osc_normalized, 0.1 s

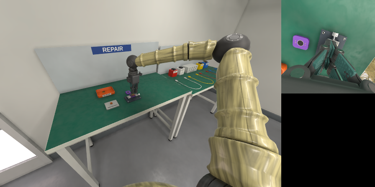R 740 -220 906, 0 0 -100, -99 -14 0, 0. Camera 133 -33 1306, 77 -31 -55, -37 -93 0

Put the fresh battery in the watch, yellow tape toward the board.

[-0.001, 0.001, -0.026, 0.000, 0.000, 0.000, 1.00]
